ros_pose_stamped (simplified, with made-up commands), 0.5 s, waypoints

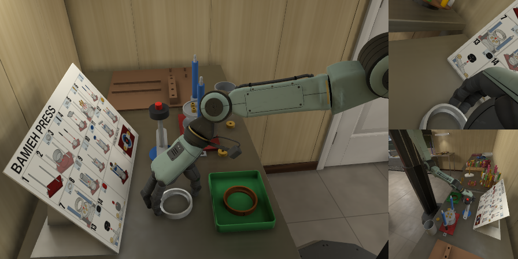R 607 71 803, 0 0 -100, 82 57 0, 86, tips 19 4 149, 31 109 150, 8 110 150, -13 48 79. Camera 484 564 1408, 12 -79 -61, -99 -14 -1
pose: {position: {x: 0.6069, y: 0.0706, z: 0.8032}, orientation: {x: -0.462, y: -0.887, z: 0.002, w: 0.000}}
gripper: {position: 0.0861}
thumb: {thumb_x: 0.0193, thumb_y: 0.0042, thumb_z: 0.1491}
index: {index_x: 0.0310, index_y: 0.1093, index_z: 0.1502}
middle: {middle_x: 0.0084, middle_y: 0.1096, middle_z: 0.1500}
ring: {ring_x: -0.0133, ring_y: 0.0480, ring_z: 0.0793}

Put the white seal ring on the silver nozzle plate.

pose: {position: {x: 0.6068, y: 0.0706, z: 0.8011}, orientation: {x: -0.462, y: -0.887, z: 0.002, w: -0.001}}
gripper: {position: 0.0653}
thumb: {thumb_x: 0.0203, thumb_y: 0.0206, thumb_z: 0.1491}
index: {index_x: 0.0300, index_y: 0.1019, index_z: 0.1502}
middle: {middle_x: 0.0084, middle_y: 0.1020, middle_z: 0.1490}
ring: {ring_x: -0.0133, ring_y: 0.0480, ring_z: 0.0753}
